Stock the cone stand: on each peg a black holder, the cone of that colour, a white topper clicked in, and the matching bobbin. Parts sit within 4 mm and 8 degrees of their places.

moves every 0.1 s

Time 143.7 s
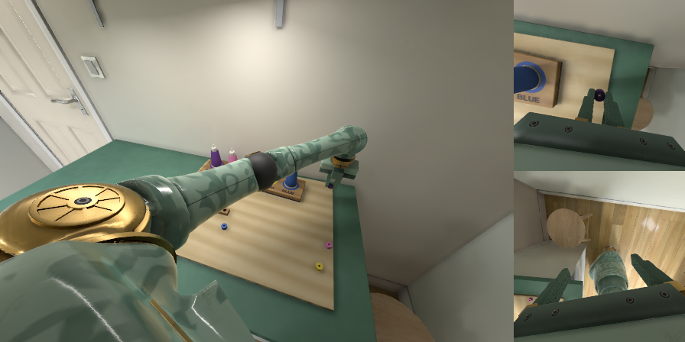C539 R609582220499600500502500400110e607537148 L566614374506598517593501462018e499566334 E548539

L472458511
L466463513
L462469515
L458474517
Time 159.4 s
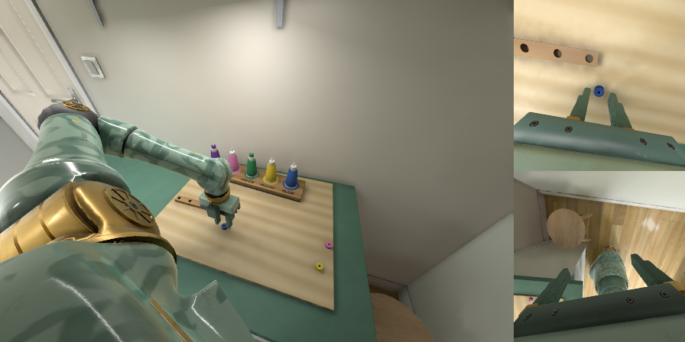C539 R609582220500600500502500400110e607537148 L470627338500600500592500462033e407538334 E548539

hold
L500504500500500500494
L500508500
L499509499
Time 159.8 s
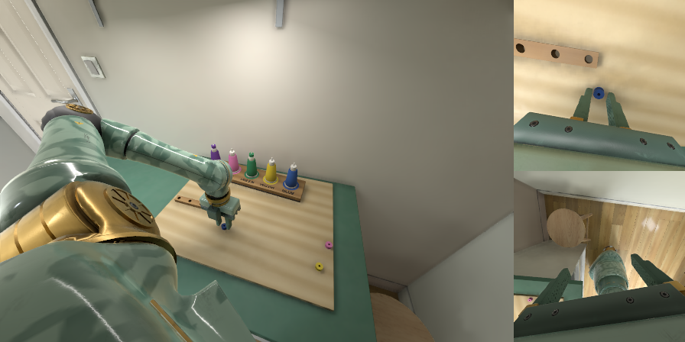C539 R609582220499600500502500400110e607537148 L470629338500600500592500462027e407540334 E548539

L500508499
L500505500
hold
hold
hold
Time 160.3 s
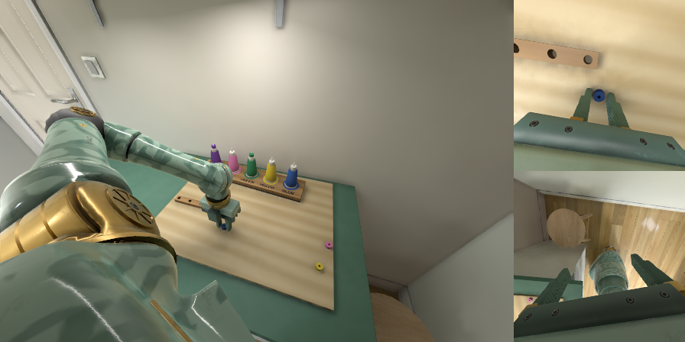C539 R609582220500600500502500400110e607537148 L470631338500600500592500462027e408541334 E548539

L500499499500500500494
hold
L500499500500500500494
hold
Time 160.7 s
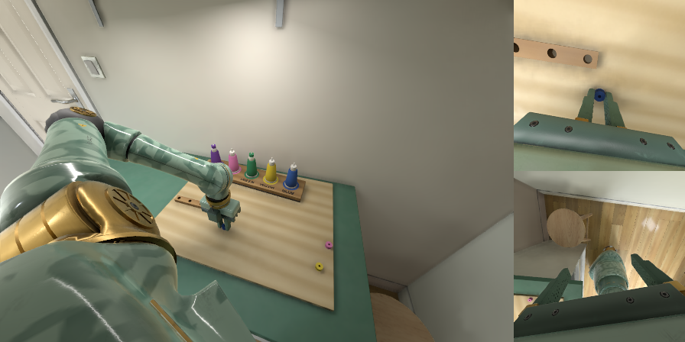C539 R609582220500600500502500400110e607537148 L470631337500600500592500462018e408541334 E548539

L500500500500500500494
hold
L499496500
L500490500
L502478501
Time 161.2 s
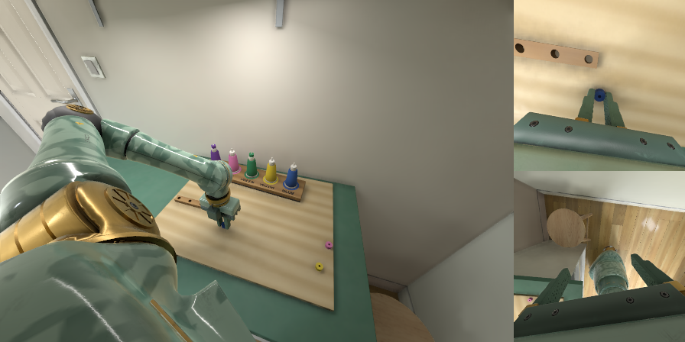C539 R609582220500600500502500400110e607537148 L471628338500600500592500462018e407540334 E548539

L504466502
L508458506
L514456510
L520458515
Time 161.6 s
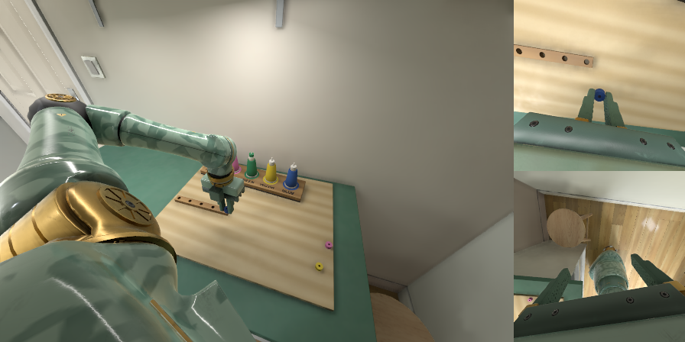C539 R609582220500600500502500400110e607537148 L475610341500600501592501462018e406535333 E548539

L525463519
L529468522
L533474525
L536479527
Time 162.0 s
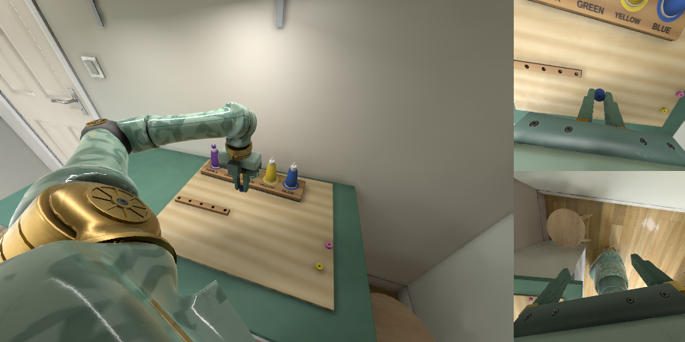C539 R609582220500600500502500400110e607537148 L488597351499600500593501462018e415549339 E548539

L538483528
L539486529
L540489530
L540492530
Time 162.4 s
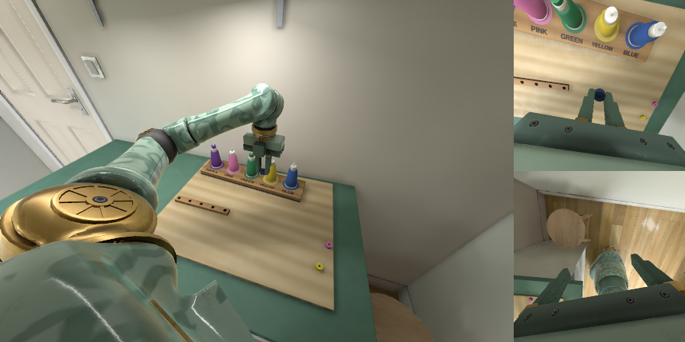C539 R609582220500600500502500400110e607537148 L504592364499600500593501463018e436558347 E548539

L540495529
L540496529e547498506
L541498530
L540500529
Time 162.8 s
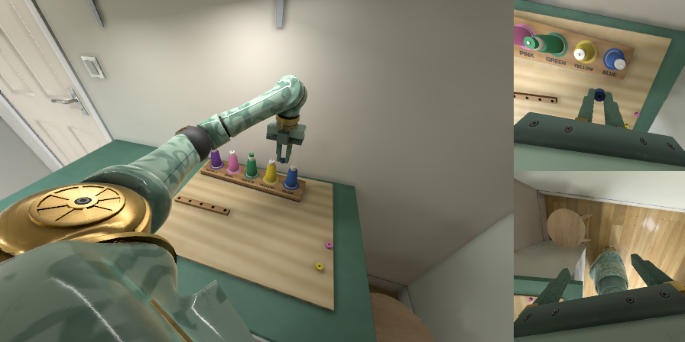C539 R609582220500600500502500400110e607537148 L522590378499600500593501463018e457558350 E548539

L538504528e550495497
L529507522
L516511512
L507511504
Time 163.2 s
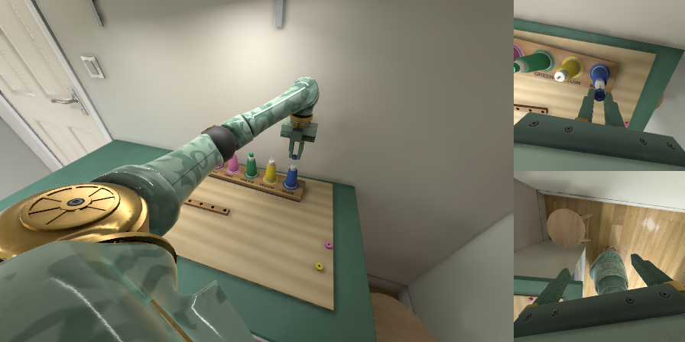C539 R609582220500600500502500400110e607537148 L532594386499600501593501463018e474557348 E548539

L502509501
L500506500
L500504500
L500502500
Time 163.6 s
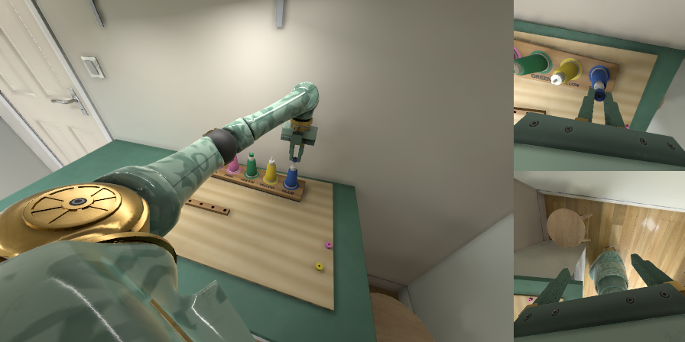C539 R609582220499600500502500400110e607537148 L532596386499600501593501463018e474558347 E548539

hold
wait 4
L499502499501500500500
L498504498
L498505499
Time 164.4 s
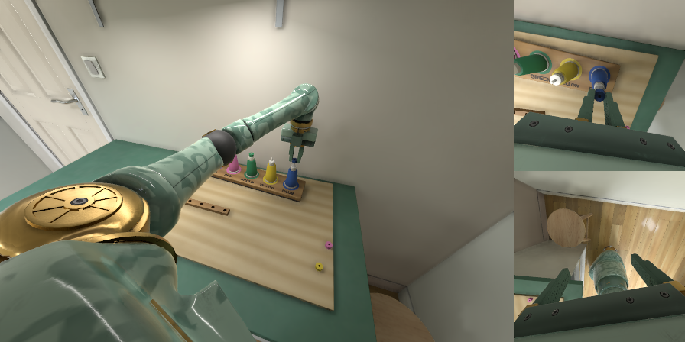C539 R609582220499600500502500400110e607537148 L532597386499600502593501463018e473559347 E548539

L499506499
L500508499
L500510500
L500507500
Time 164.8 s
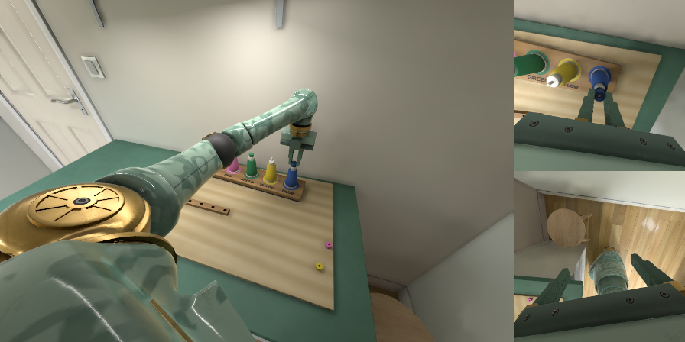C539 R609582220499600500502500400110e607537148 L532601386499600502593501463018e473561347 E548539

L500505499
hold
hold
hold
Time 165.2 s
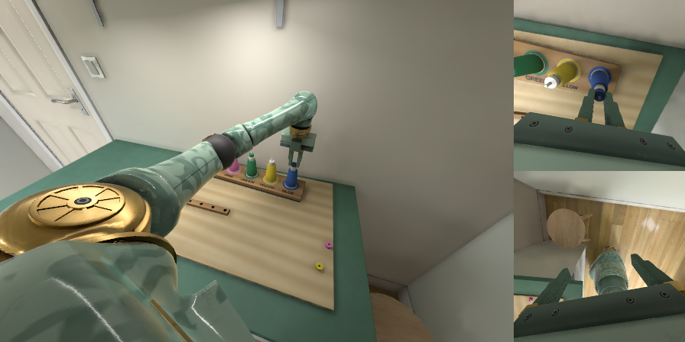C539 R609582220500600500502500400110e607537148 L532601386499600502593501463018e473562347 E548539

L499501500500500500515
hold
L500501500
hold
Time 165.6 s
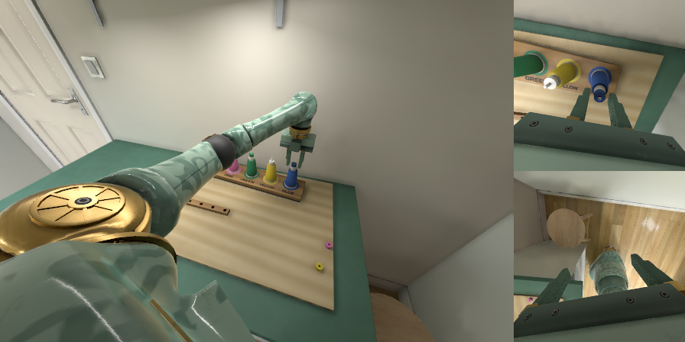C539 R609582220499600500502500400110e607537148 L532602385499600502593501463033e473562347 E548539

L500495499
L500488499
L501483491
L502481476
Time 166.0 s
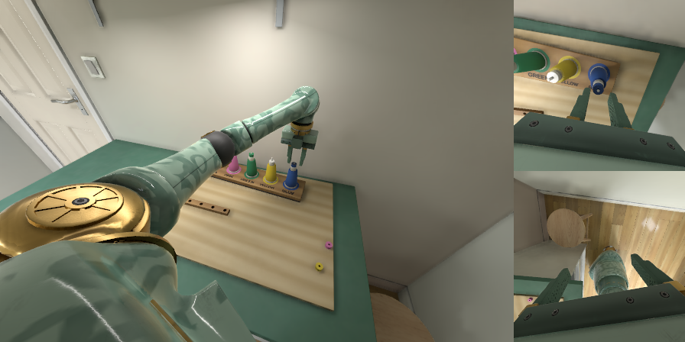C539 R609582220499600500502500400110e607537148 L532598384499600502593501463033e473560347 E548539

L503483463
L504491455
L505497451
L505500450e495502500
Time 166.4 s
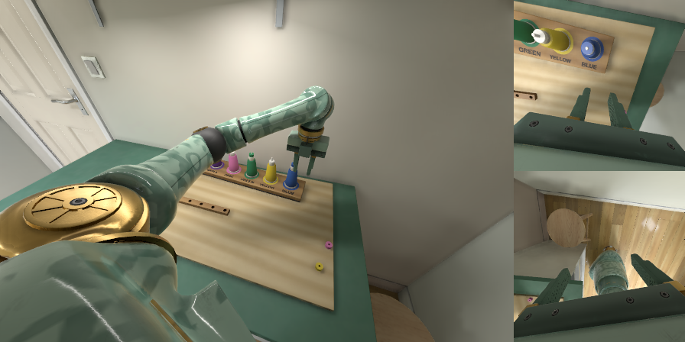C539 R609582220499600500502500400110e607537148 L535594363500600503593501463033e467558349 E548539

L505502450
L505504450
L505506450
L506507450
